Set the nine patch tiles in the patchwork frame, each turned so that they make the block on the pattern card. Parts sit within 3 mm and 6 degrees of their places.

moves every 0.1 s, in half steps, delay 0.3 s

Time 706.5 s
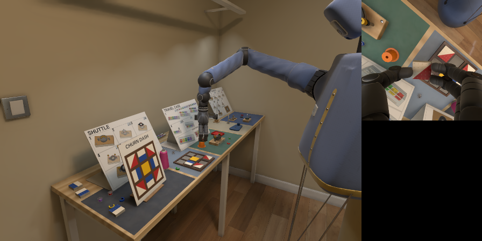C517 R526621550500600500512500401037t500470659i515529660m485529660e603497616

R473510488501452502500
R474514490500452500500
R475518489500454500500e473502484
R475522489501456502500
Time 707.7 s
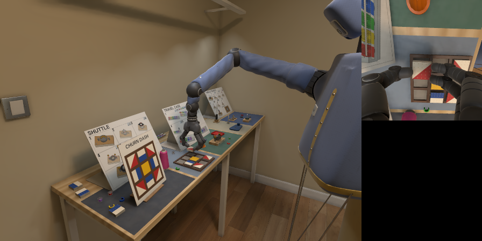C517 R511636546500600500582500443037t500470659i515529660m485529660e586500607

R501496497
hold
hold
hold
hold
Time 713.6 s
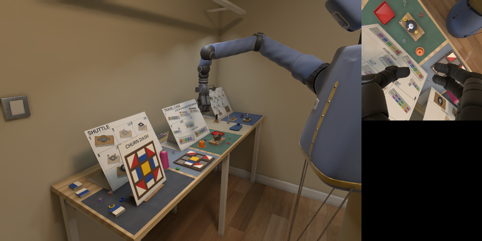C517 R530580577500600500517500402050t500463660i515535661m485536662e627471620

R501460497e499466503
R503454497e499464503
R503452497e501462502
R503458497e499464503
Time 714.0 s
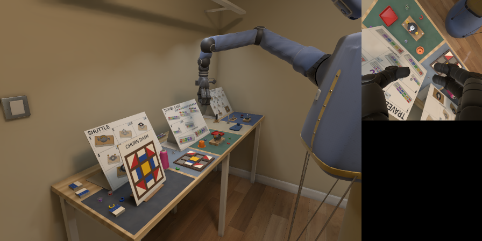C517 R530569577500600500517500402050t500463660i515535661m485536662e627461620

R501470497e496468502
R501484497e496482502
Re499500503
hold
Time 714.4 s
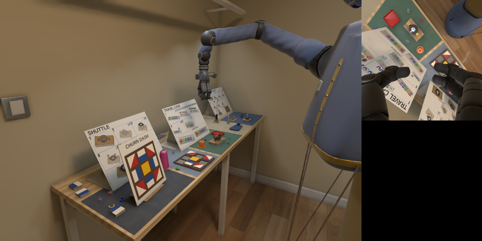C517 R530561577500600500517500402050t500463660i515535661m485536662e626452620

hold
hold
hold
B503503498
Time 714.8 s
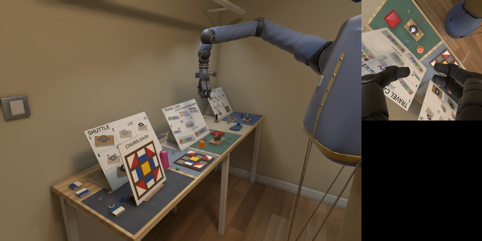C517 R530561577500600500517500402050t500463660i515535661m485536662e626452621

B509509495
B517516491
B525523486
B532529482
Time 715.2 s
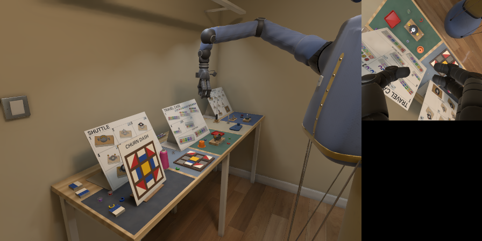C517 R530561577500600500517500401050t500463660i515535661m485536662e625452620

B537534480
B542539477
B546542475
B548543474
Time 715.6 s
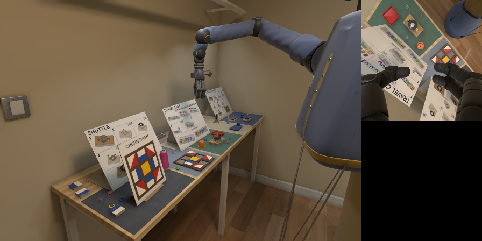C517 R518561575500600500511500401050t500463660i515535661m485536662e618452613

B548543474
B547543475
B544540477
B540537478
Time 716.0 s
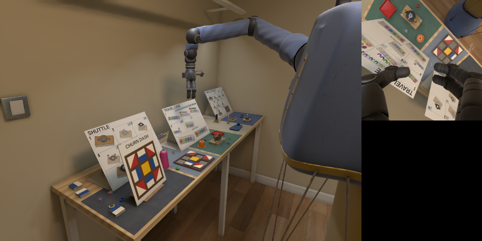C517 R506561575500600500504500400050t500463660i515535661m485536662e607452605

B534531481
B529526485
B521519489
B512512493
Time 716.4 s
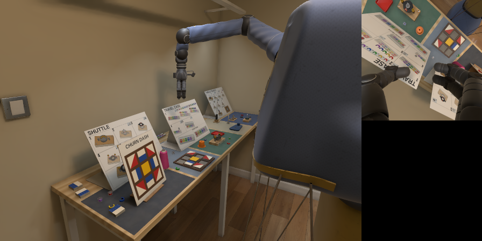C517 R494561575500600500497500400050t500463660i515535661m485536662e598452598

B505505497
hold
hold
hold
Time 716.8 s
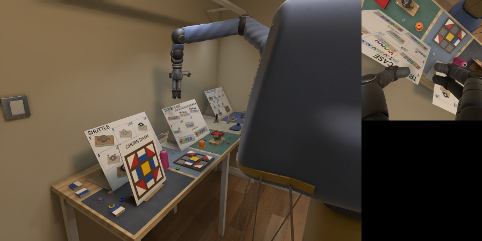C517 R490561575500600500495500400050t500463660i515535661m485536662e595452596

hold
R497500515500502500500
R499504538501504502500
R498510567500506503500
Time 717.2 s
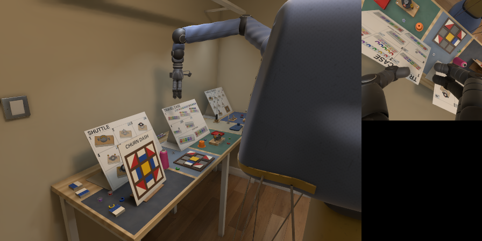C517 R490561575500600500494500400050t500463660i515535661m485536662e594452596

R497512591500506503500e515522509
R497516611498508504500e512522509
R494518620498510504500e505524509
R495520625500510503500e496524508
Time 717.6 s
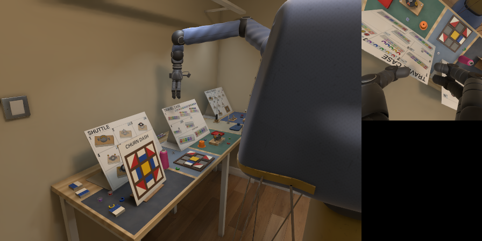C517 R490563590499600499491499400050t500463660i515535661m485536662e596455597

R495522625501510504500e490526507
R498524625501510504500e485524507
R502528624501508504500e478526507
R507532624502506506500e473530508
